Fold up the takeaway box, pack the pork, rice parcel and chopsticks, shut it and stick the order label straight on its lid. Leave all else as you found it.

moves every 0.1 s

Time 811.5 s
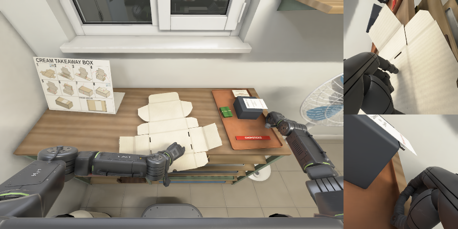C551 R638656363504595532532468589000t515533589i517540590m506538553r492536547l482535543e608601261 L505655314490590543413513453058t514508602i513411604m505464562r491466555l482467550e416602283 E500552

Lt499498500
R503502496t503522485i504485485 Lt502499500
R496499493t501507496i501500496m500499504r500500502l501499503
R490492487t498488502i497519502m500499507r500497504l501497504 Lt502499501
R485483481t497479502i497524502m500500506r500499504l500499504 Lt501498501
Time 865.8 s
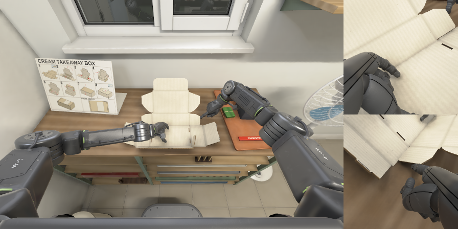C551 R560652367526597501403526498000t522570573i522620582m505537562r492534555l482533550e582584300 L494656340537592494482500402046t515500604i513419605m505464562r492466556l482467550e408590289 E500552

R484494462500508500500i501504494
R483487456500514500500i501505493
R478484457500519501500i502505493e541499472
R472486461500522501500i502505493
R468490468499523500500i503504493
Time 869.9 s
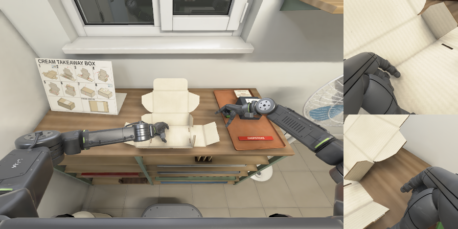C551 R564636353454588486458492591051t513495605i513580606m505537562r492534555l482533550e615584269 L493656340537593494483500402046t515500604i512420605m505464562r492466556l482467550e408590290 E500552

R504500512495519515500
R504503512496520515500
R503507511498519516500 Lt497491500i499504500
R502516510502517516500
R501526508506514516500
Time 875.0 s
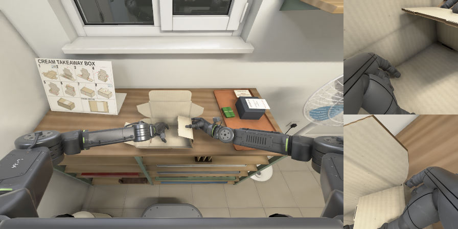C551 R522641348403522510519540590051t520497605i513585605m506537558r492534551l482533546e606583282 L493656340537593494483500402046t514500604i513420605m505464562r492466556l482467550e408590290 E500552

hold
Rt492501500i500496501 Lt498491500
R498503499501500499500t492500500i500497501m500500501r500500501
Rl500500501 Li499501499
Rt492499500i500497501m500500502
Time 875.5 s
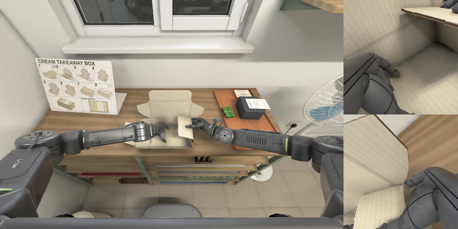C551 R522641348403522511519539590051t521497605i513586605m505537558r492534552l482533547e606583282 L493655340537593493483500402046t515500604i513419605m505464562r492466556l482467550e408590290 E500552

Rr500500501
L500506499
Rt491503501i499493502 L500494498i499502501
Rt491505501i499491502m500500498r500500499l500500499 L500478497502499499500t498492501
Rt492508501i500490502m500500497r500500498l501501498 L499460494505499496500i499502501e484488495
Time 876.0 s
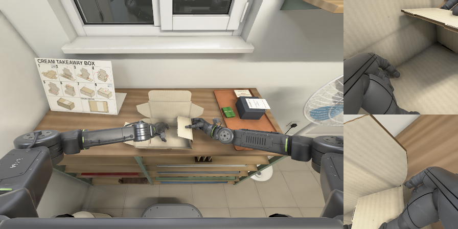C552 R522642348403522511519539590052t521495605i513582606m505537559r492534552l482533547e606583281 L493654339537593493483499401039t513494604i512420604m505464562r492466556l482467550e407589289 E500552

Rt492514502i500488502 L498446488508498492500t499505500i500499500e477487490
Rt493517502i501487501m500500497r500500498l501501498 L499445482511496490500t500509500i501499500e476493484
Rt493513502i500491501r500500498l500500498 L502450478512493488500i501499500
Rt493510501i500496500m500500498r500500498l500500498 L507465476511489488500
Rt492507501i499500500m500500498r499501498 L511480474510485488500t500502499
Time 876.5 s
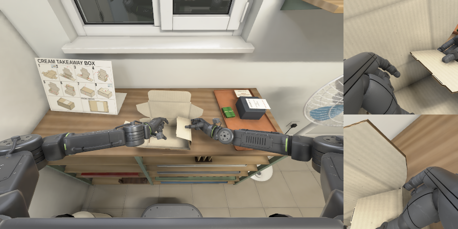C552 R522642348403522511519539590045t521498606i513575607m506537555r492534549l482534544e607583281 L494635333548587508491514401047t513501605i513419605m505464562r492466556l482467550e400588283 E500552

Rt492504501i500502500m500501499l500501499 L515491474509482488500
Rt492503500i500503499r500501500l500500501 L516497474509480488500
Rt492502500i500503499m500500502r500500501 L517500474509479488500
Rt493506500i500499500r500500502 L518501474509479489500
Rt492505500i500499500r500500501 L518501474508479489500
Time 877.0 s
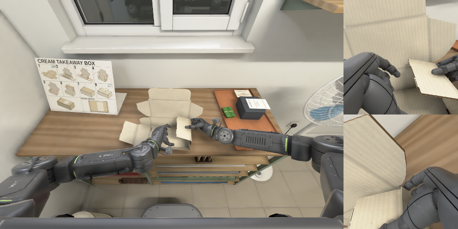C552 R522642348403523511519539590049t521497605i513578606m506537555r492535549l482534545e606583281 L500633324555577531519525405048t513502604i513419605m505464562r492466556l482467550e406604274 E500552

Rt492504500i500499500l500500501 L518502474508479489500e536543466
Ri500501500m500500501r500500501 L517504475510480490500e538542458
Rm500500502l500499502 L515507478512481492500e539539453
Rt492503501r500499502 L511512482515483495500e537533453
Rm500500502r500499502 L508516486518484498500e535526456
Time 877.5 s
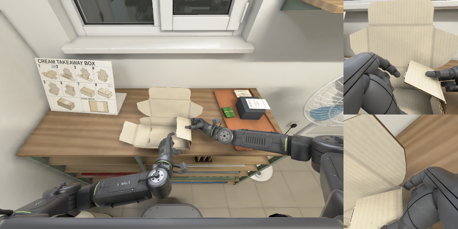C552 R522642348403523511519539590050t521496605i513580606m505537557r492535551l482533546e606583282 L507634317553564556546533418048t513502604i513419605m505464562r492466556l482467550e420620258 E500552

Rm500500502l501500501 L506519490520486500500e533521460
Ri500500499r500500502l501500501 L505519493520487501500e532516466
R501499500496499500500t492502500m500500502l500500501 L505516500516490501500e529512474
R502497501490498501500l500500501 L504510509510493501500e525508482
R503495503485497501500l500500501 L503504518504496500500e520505488
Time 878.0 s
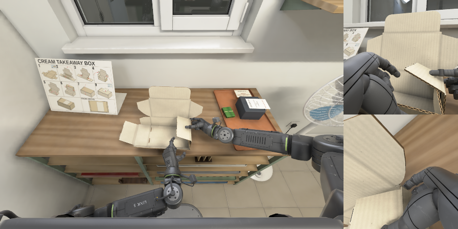C551 R522642348403522509518543589050t518496605i513581605m505537560r492534553l482533548e606583282 L509640316541549577558551436048t513502604i513419605m505464562r492466556l482467550e432626246 E500552

R503494504484497501500 L502498524499499500500e516504493
R502495503488498501500 L501495527496500499500e511502500
Rr500500501 L501493527495501499500
L500494520
hold
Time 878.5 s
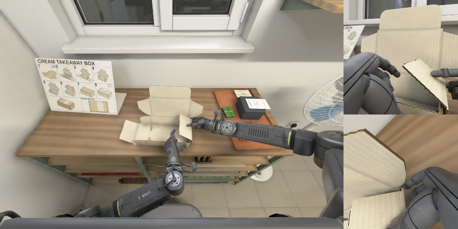C552 R523640349402522503515556582050t513497605i513582605m505537560r492534554l482533549e607580283 L509639326541551575559548435048t512503603i513419605m505464562r492466556l482467550e437627245 E500552

Lt501499501
L500499501500500499500
hold
Ri499498501
Rm500500501
R499500498501500500500 Lt502497500
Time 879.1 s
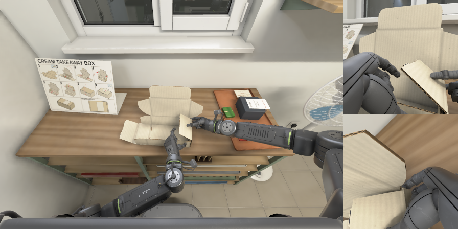C552 R523640349402522503515556581050t513497605i513583605m505537561r492534554l482533549e607580283 L509639327542551575559547435049t511503604i513419605m505464562r492466556l482467550e437627246 E500552

R497502497506502499500 Lt503497500
R496504495511505498500
R494505494515507497500
R495505494516508497500e491496512 L499499500500501500500
R496504495513506498500e493499508 L500499502498507501500t503498500
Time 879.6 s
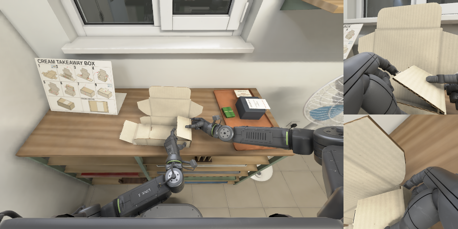C552 R522641348403523512521544587050t515498605i513583605m505537561r492534554l482533549e605578285 L510639327542551575559547434048t512502604i513419605m505464562r492466556l482467550e437627246 E500552

Re496500504 L501499504496514503500
R498502497 L502499506494519503500t503498500
L502499508493522504500m500500501
L503499508492523503500
L504500508490523503500t501499500i502503501
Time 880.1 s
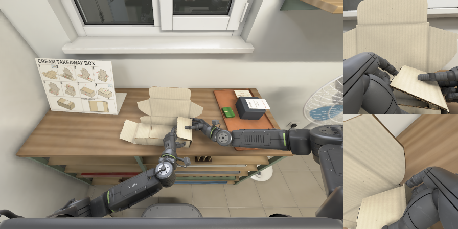C551 R522642348404522516524538589051t519497605i513583605m505537561r492534554l482533549e605578286 L511639329555559560540544420048t515501604i511417604m505464562r492466556l482467550e428624251 E500552

L504501508488521501500i502504501m500499501
L504502508484519500500t499500500i503506502
L504504507481515499500i505507502e482481535
L503505506479511498500t498500500i505507502e485481535
L503506505477509497500i506507502
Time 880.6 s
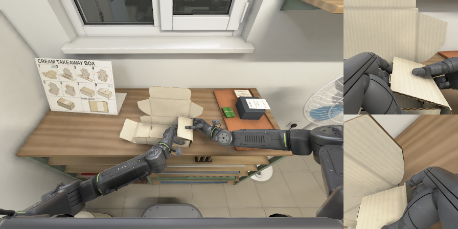C552 R522642348404522516524538589052t520496605i513583605m505537560r492534554l482533549e605578286 L512641331566568533521525406048t515502604i510418604m505463563r492466556l482467550e420618262 E500552

L502507504476508497500t498500500i506506502
L502507503476507496500t498500500
R497501498500500498500 L502507502477508495500
R497501499500497494500 L503507501477508495500t498499500i502500500
R497502499500494489500 L503507501478509494500i501499500
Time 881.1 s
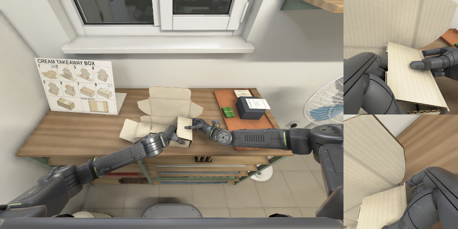C552 R522642347404524516524538589051t519496605i513583605m505537561r492534554l482533549e605577287 L513644332572569504512493401047t513503604i515423606m505463563r492466556l482467550e416611272 E500552

R497502500499491485500 L503507500478510494500t499498500i501498500
R497502500499490483500 L503507499478511494500i500498500e495475529
R496502500499489482500 L503507499479512494500t499497500i500498499e498473530
R497503500499489483500 L504507499480513494500i498498499
R497503499500492487500 L504505499484516495500i499498499
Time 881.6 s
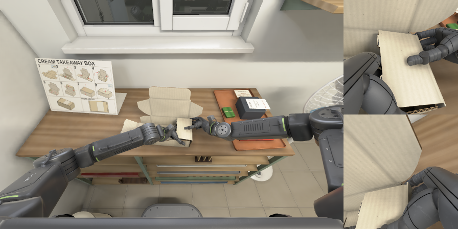C552 R521643348410543504520535591050t521497605i513583605m506537559r492534554l482533549e601567294 L514647330576560475497464407046t512501604i515420605m505463563r492466556l482467550e415603282 E500552

R498504499501495492500 L505503499489519496500t499498500i499498499
R498505499502497496500 L506501500492522496500i499499500
R497506498 L506500500494524496500t498497500
R496507498503499498500 L508500501495525496500i499500500
R495508498 L509500500496525496500t496497501
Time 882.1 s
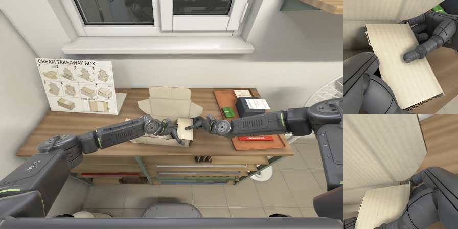C551 R522644348413549501519533593051t523497604i513582605m505537557r492534554l482533549e600565296 L515649329569550448472453416047t516500604i513419604m505463563r492466556l482467550e418597291 E500552

L511500499496526495500i499500500
R492506497 L512499498496526495500t495495501
L512499498498521496500
L511499497499516498500i500501500
L511499497500511500500t494491501i502501501
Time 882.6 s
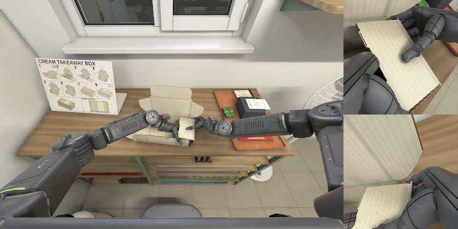C551 R524645348413549501519532593053t526495604i513582605m505538556r492534554l482533549e601566295 L516648329559544432452452427052t518505604i509418604m505463563r492466556l482467550e425599292 E500552

Lt494490501i503502501
Li504502501
Lt495490501i505503501
R489506497503499498500
R489509496507499498500 Lt495490501i506504502
R489513495511499498500 Li507504502
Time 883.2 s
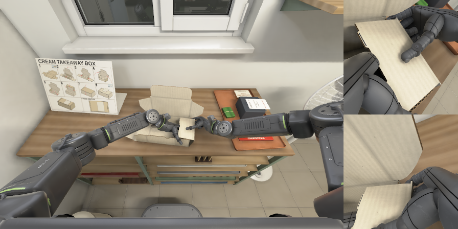C551 R524645348413549502519531593053t527494604i513582605m506538556r492534554l482533549e602567295 L516648329558544432451452427051t518504604i509417604m505463563r492466556l482467550e426599293 E500552

R489513495510499498500
Lt495490501i508505502
hold
R489510496503500498500 Li509506502
hold
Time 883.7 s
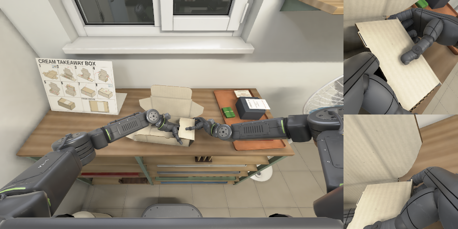C551 R524646348413548505519524595054t534493602i513583605m506537556r492534554l482533549e602569294 L516648329558544432451452427051t518504604i510418604m505463563r492466556l482467550e426599293 E500552

Lt495489501
Li509507502
R490509496503500497500 Li510507502
R489510496507499497500e491510504 Li510508502
R489512495511499497500e493518500 Lt495489501
R490512495510500497500e494518499
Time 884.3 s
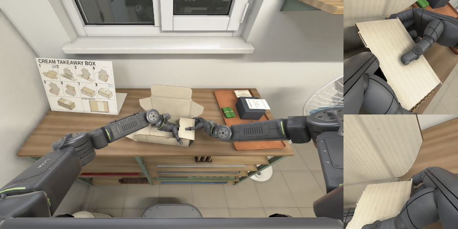C551 R524646348413549507519520596054t536493602i513583605m506537557r492534554l482533549e602571293 L516649329558544432452451427051t519504604i511418604m505463563r492466556l482467550e426598293 E500552

R490512495508500497500 Lt495489501i510509502
hold
R490510496
Li510509503
Li510510503
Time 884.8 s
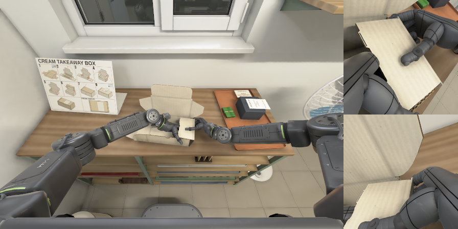C551 R524646348413548509519515597054t540494601i512583605m506537557r492534554l482533549e603573291 L516648329558544431452451427050t520504604i512418605m505463563r492466556l482467550e426598293 E500552

R490509496502500497500 L512498496501507499500t495488501
R490504497496500498500 L510498496501501501500
R490498499490500499500 L507498496502495502500e494494502
R490492499485499499500 L504498496503489503500t495489501i508507501
R490488499484500500500 L500498496504486504500i506502500
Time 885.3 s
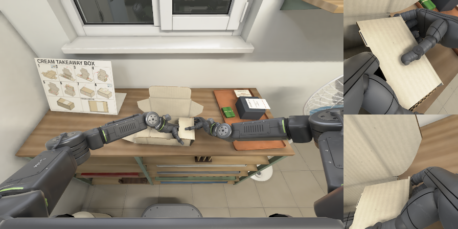C552 R523645348413548503518528594057t530492603i514585605m505538559r492534554l482533549e602570292 L516648328564546438461451422044t519502604i519427607m505463563r492466556l482467550e422597292 E500552

R491489499488500499500 L497498496504484505500t495490501i504499499
L495498496503484504500t495490501i502497499
L496499497502488503500t494491501i498494499
Li494493499
L499500498i493495499
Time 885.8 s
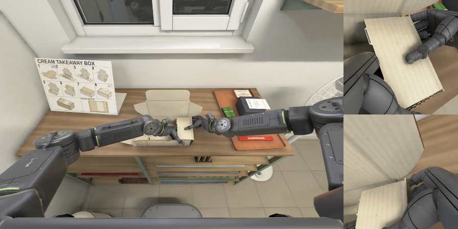C552 R521643347413549499519535592056t519493604i514586605m505537560r492534554l482533549e600564295 L515648328571551452478451416043t515498604i518421605m505463563r492466556l482467550e416594291 E500552

hold
L499501499501500500500t497494500i496499499
L499501499
hold
Li499499500
L497501499501499500500t497496500
